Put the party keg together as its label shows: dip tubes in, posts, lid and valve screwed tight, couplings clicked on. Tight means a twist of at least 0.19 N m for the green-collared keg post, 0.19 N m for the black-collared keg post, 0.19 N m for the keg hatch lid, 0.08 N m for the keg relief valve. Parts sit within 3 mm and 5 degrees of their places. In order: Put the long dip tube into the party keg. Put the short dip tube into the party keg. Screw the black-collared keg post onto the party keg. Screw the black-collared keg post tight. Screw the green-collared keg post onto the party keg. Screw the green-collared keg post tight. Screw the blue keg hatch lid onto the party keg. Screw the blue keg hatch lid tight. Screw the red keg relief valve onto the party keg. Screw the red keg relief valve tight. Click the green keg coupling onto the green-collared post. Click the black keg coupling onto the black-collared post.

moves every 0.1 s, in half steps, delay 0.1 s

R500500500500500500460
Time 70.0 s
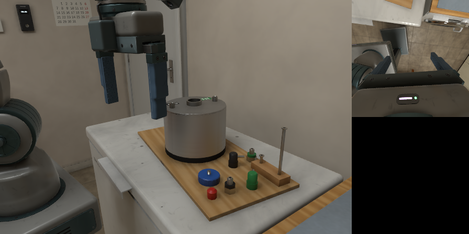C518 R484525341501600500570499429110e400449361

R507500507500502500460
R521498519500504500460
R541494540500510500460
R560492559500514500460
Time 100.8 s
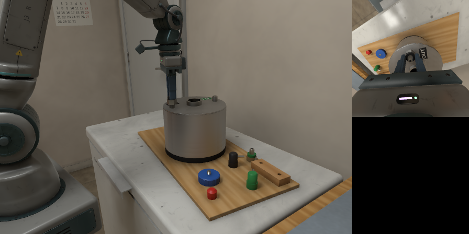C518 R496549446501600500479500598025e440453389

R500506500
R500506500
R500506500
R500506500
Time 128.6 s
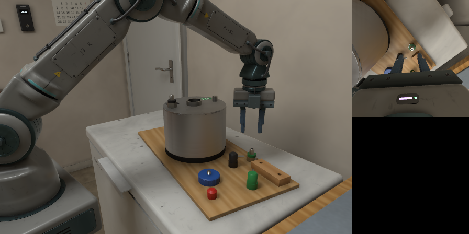C518 R556575429501600500599500483038e482482396

R502518500
hold
hold
hold
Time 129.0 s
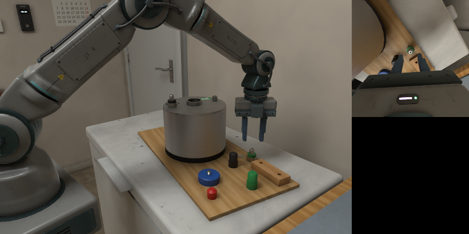C518 R557580429500600500599500487038e484484396

hold
R500514500
R500530502
R500542502
R500544500
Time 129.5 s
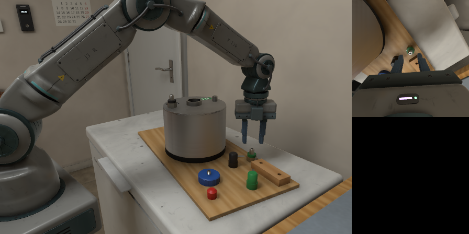C518 R557583429501600500599500487038e485486396

R500538500
R500528500
R500520500
R500514500
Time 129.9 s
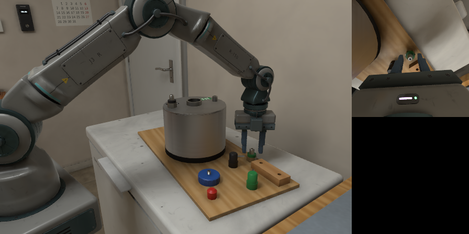C518 R557591429500600500599500487038e487489397

hold
R500502500
hold
hold
R500500500500500500462
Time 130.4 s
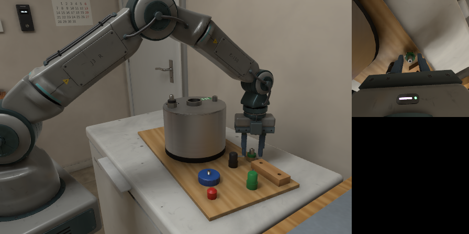C518 R557593429500600500599500487038e488490397

hold
hold
hold
R500490500
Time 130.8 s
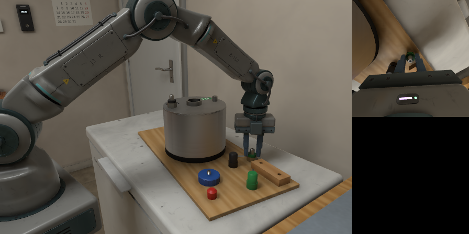C518 R557593429500600500599500487025e488490397

R500472500
R496444503500494500500
R491416509500482500500
R485398519500468500500
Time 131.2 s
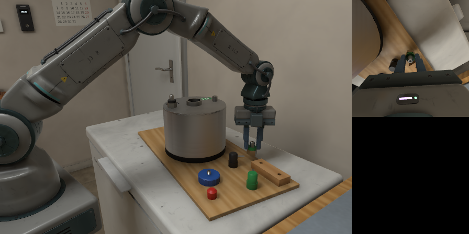C518 R556585430500600500600500491025e486487397

R478394528500452500500
R471396535500440500500
R470398539500434500500
R468398541500432500500
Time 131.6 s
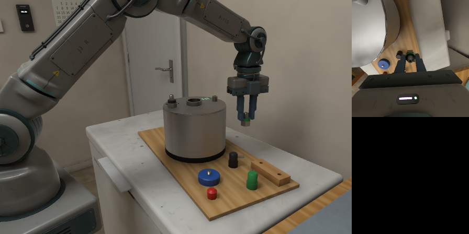C518 R551559437501600500594499534025e477476394

R468400541500430500500
R465414546500422500500
R459438551500412500500
R456460555500404500500
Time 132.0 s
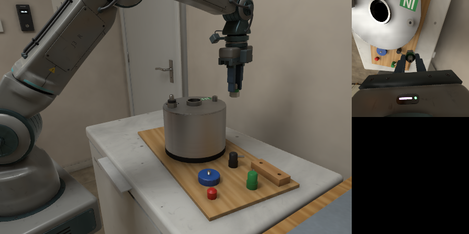C518 R544542446501600500566499575025e473473394

R452476558500400500500
R456494554500408500500
R465516546500424500500
R475532532500448502500
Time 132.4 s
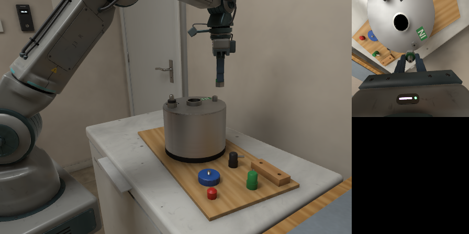C518 R534539457501600500503500600025e471472396

R488534516500474502500
R496522503500490500500
R498508500
hold
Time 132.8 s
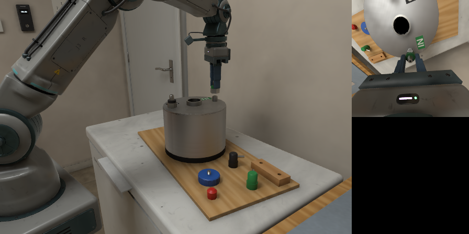C518 R532545460500600500484500599025e472473397

R500500500
hold
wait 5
R500502500
R500510498
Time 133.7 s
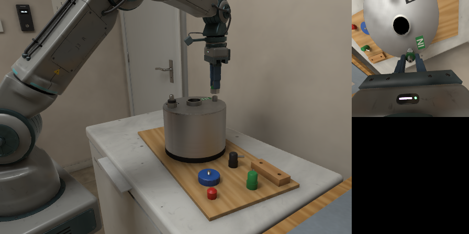C518 R532545460501600500484500599025e472473397

R500516498
R500516498
R500514500
R500510500
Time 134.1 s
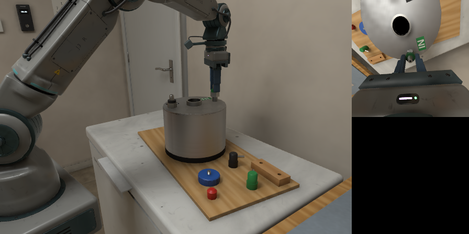C518 R532548460501600500484500599025e473473397

R500508500
R500508500
R500508500
R500506500
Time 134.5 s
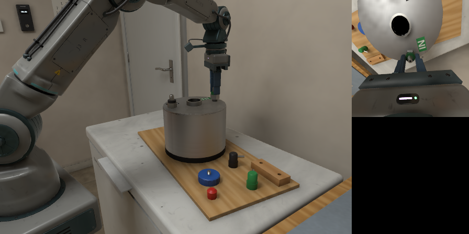C518 R532550460501600500484500599025e473474397

R500506500
R500506500
hold
R500508500
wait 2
R500508500500532500500
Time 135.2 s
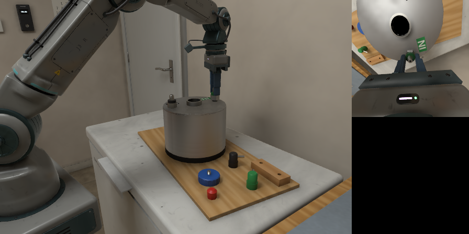C518 R532550460501600500484500599025e473474397

R500508500500566500500
R500508500500592500500
R500508500500610500500
R500508500500618500500
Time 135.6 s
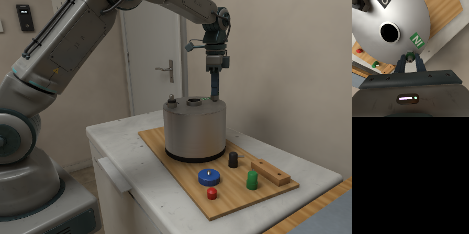C518 R532550460501600500545500589025e471473400

R500508500500618500500
R500508500500618500500
R500508500500620500500
R500508500500620500500
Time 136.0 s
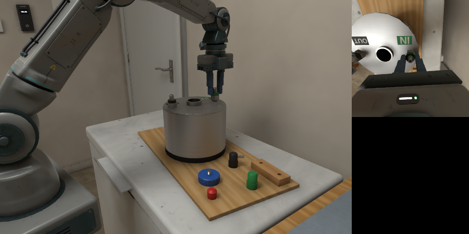C518 R532550460501600500594499534025e468472403

R500508500500620500500
R500508500500620500500
R500508500498620500500
R500508500498620500500
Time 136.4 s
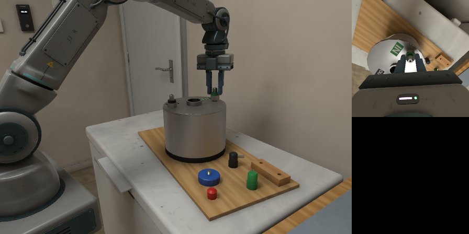C518 R532550460501600501586499449025e464471407

R500508500500620500500
R502508500500620500500
R502508500500618502500
R502508500500618502500
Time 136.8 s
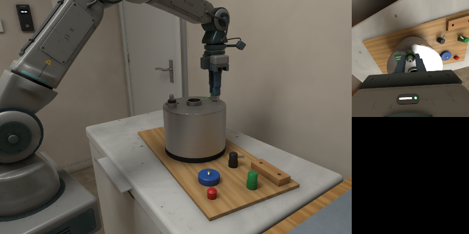C518 R532550460501600500505500400025e460471413

R502508500500620500500
R502508500500620500500
R502508500500620500500
R502508500500620500500
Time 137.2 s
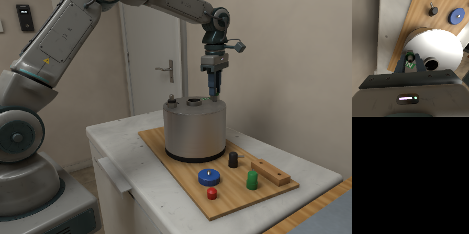C518 R532551460501600501434501425025e458472416

R502508500500620500500
R502508498500620500500
R502508498500620500500
R502508498498620502500
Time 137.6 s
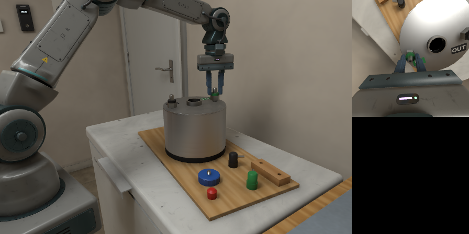C518 R532551460501600501400501502025e455473421

R502508498498612502500
R502508498500570500500
R502508498500528500500
hold
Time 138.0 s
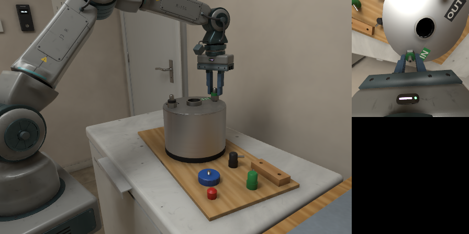C518 R532551460501600501421500561025e452475426

hold
R502500500500500500500
hold
hold
hold
R500500500
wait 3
R500500500500500500510
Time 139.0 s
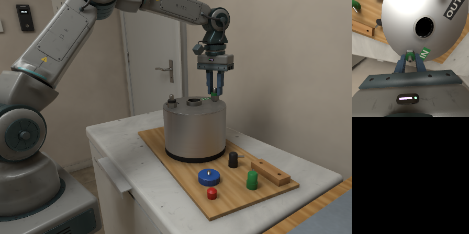C518 R532551460501600501422500562025e452475426

R502502500
R502506498
R500506498498482500500
R498502500498452500500
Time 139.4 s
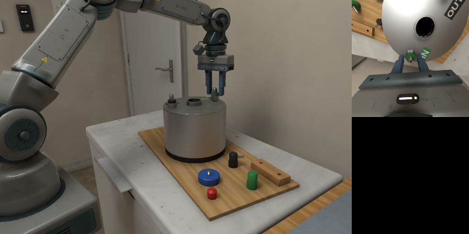C518 R532551460501600501421500561035e452475426

R500498500500422500500
R500496500500402500500
R500496500500392500500
R498498500500388500500
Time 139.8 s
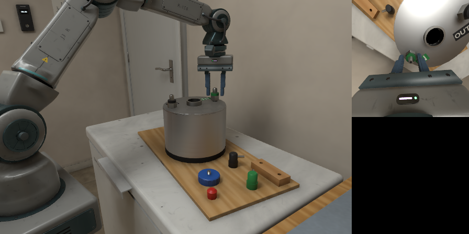C518 R532551460501600500401501515035e454474423

R500498500500386502500
R500498500500386502500
R500500500500388500500
R498500500500388500500
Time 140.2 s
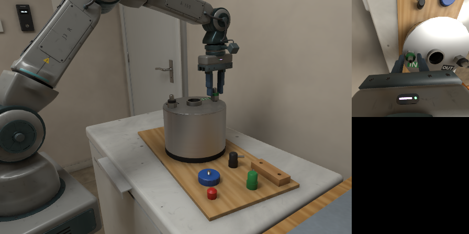C518 R532551460500600500430500428035e458472417

R500500500500388500500
R502500498500388500500
R500500498500388500500
R498500500500386500500
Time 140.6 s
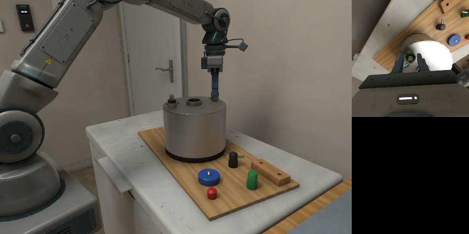C518 R532551460501600500496500400035e460472413

R500500500500386500500
R500500500500388500500
R500500500500388502500
R500500500500388500500
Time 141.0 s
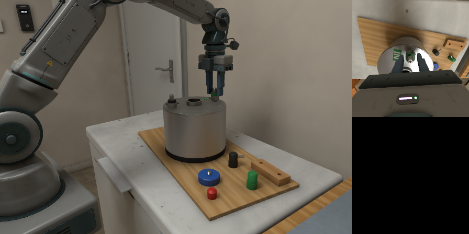C518 R532551460501600500572499430035e463471409

R500500500500388500500
R498498500500388500500
R500500500500388500500
R500500500500386500500
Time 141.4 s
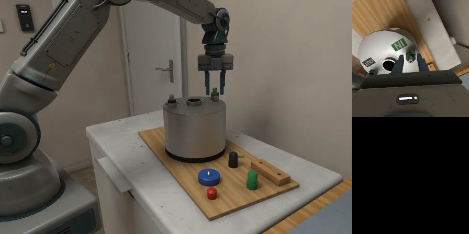C518 R532551460501600500600499506035e466471405

R500500500500386500500
R500500500500388500500
R500500500500388500500
R500500500500388500500
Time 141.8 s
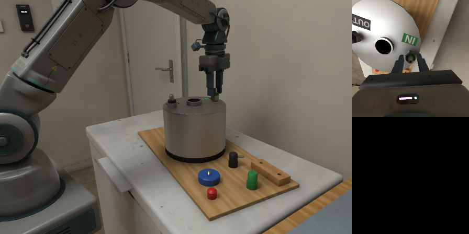C518 R532551460501600500562500579035e470472401

R500500500500388500500
R500500500500388500500
R500500500502416502500
R500500500500460502500
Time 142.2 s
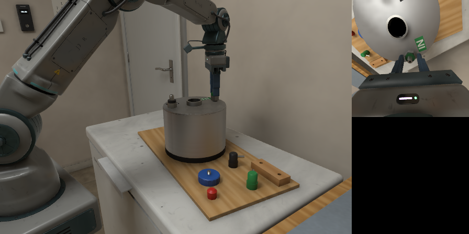C518 R532551460501600500475500597035e474474396

R500500500
hold
R498500500502502500464
hold
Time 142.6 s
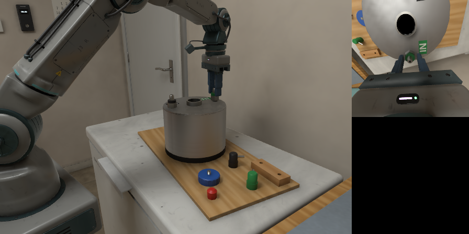C518 R532551460500600500466500594030e474474396

R500500500500500500500
hold
hold
R500500500500520500500
R500500500500548500500
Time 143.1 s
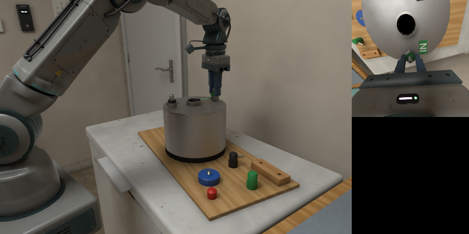C518 R532551460501600500466500594025e474474396

R500500500500576500500
R500500500500598500500
R500500500500610500500
R500500500498612500500
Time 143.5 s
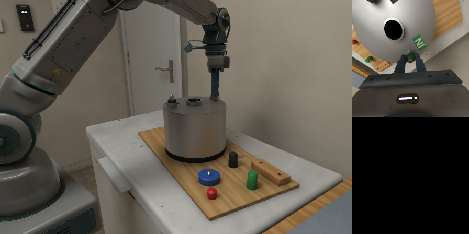C518 R532551460501600501528499596025e471473399

R500500500498612500500
R500500500500614500500
R500500500500614500500
R500500500498612500500
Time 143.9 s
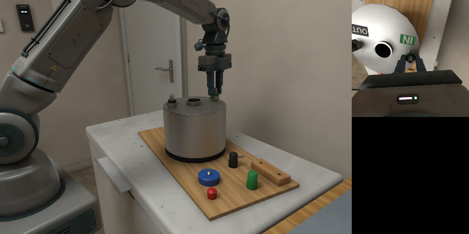C518 R532551460501600501585499553025e468472403

R500500498500612500500
R500500498500614500500
R500500498500614502500
R498500498500612502500
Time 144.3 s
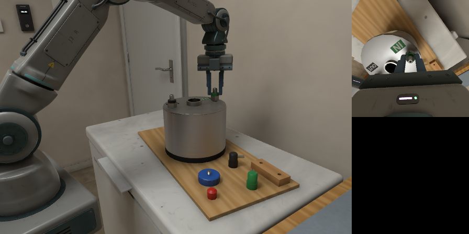C518 R532551460501600500596499472025e464471407

R498500498500612502500
R498500498500614502500
R498500500500614502500
R498500500500612502500
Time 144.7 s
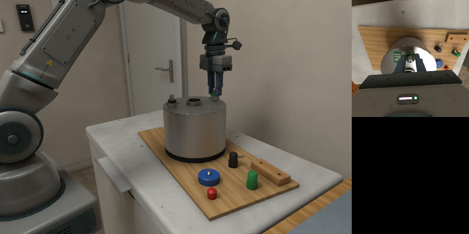C518 R532551460501600500543500410025e461471411

R498500500500612502500
R498500500500612500500
R500500500500612500500
R500500500500614500500
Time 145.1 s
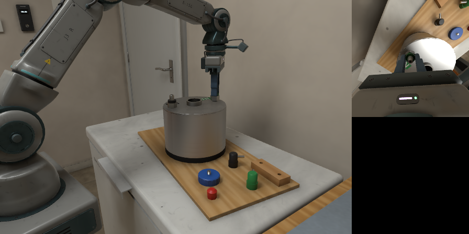C518 R532551460501600500462500408025e459472416

R500500500500614500500
R500500500500612500500
R500500500500612500500
R500500500500614500500
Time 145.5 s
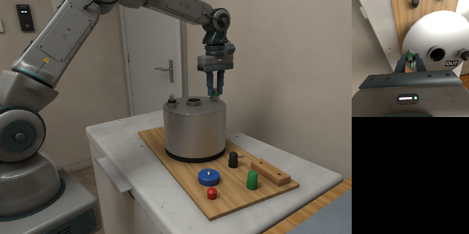C518 R532551460500600500406501467025e456473420

R500500500500614500500
R500500500500612500500
R500500500500584500500
R500500500500538500500
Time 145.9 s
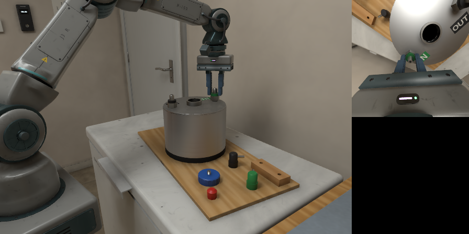C518 R532551460501600501412500548025e453475425

hold
hold
R500500500500500500510
hold
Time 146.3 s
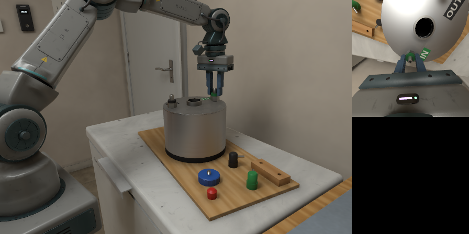C518 R532551460501600500422500562025e452475426

hold
hold
R500500500500494500500
R500500500500468500500
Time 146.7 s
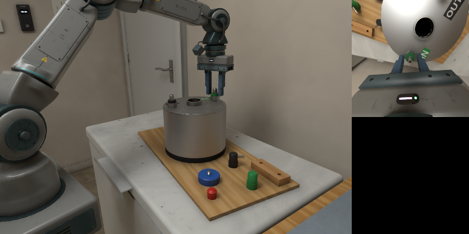C518 R532551460501600500422500562035e452475426

R500500500500438500500
R500498498500410500500
R500498498500394500500
R500500500500388500500
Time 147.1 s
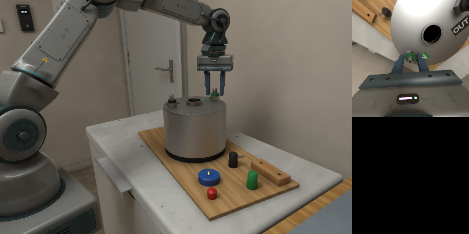C518 R532551460501600500403501525035e453474423

R500500500500388500500
R500500500500388500500
R500498500500388500500
R500500500500388500500
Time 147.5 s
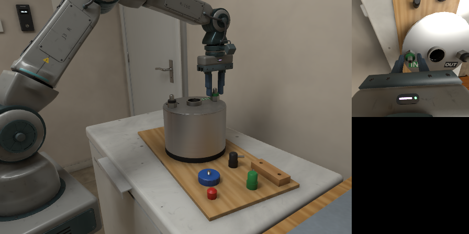C518 R532551460501600500416501445035e456472418

R500500500500388500500
R498500500500386500500
R498500500500386500500
R500500500500388500500
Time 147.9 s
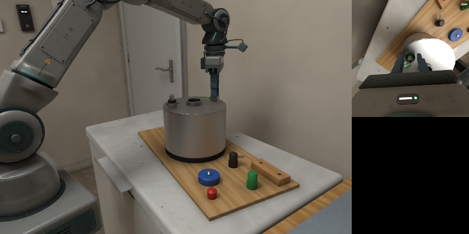C518 R532551460501600500485500401035e459471414

R500500500500388500500
R500500500500388500500
R500500500500388500500
R500500500500386500500
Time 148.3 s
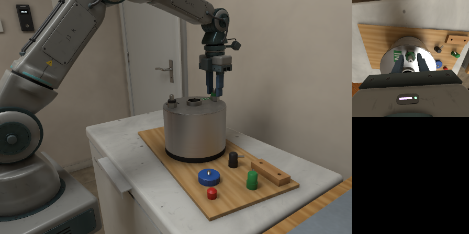C518 R531551460501600500563500423035e462471410

R500500500500386500500
R500500500500388500500
R500500500500388500500
R500500500500388500500
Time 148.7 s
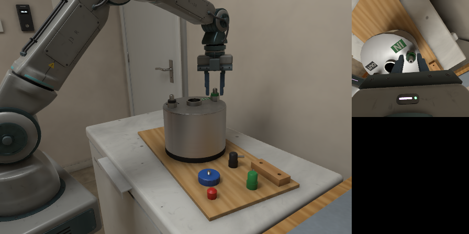C518 R532551460501600500600499496035e466471405

R500498500500388500500
R500498500500386500500
R500500498500386500500
R500502500500388500500
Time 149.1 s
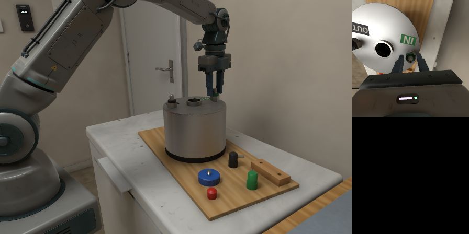C518 R532551460501600500570499572035e469472401

R500500500500388500500
R500500500500386500500
R500500500500398500500
R500500500500438500500
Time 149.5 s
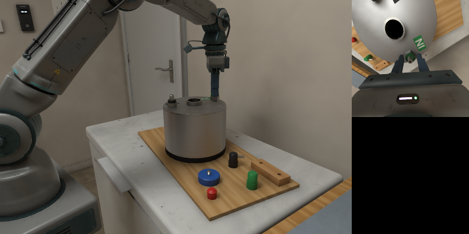C518 R532551460501600500483500599035e474474397

hold
hold
hold
R500500500500500500464
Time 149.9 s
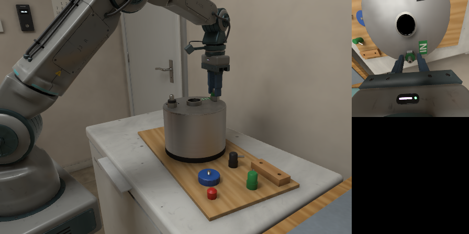C518 R532551460501600500466500594035e474474396

hold
hold
hold
R498500500502508500500
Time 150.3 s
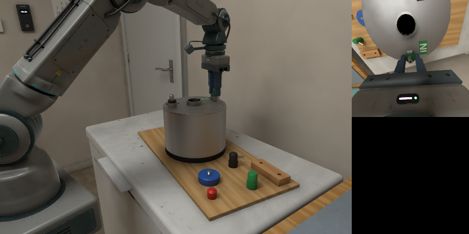C518 R532551460501600500466501594025e474474396

R498500500502534500500
R498500500500562502500
R498500500500588502500
R498500500500606500500
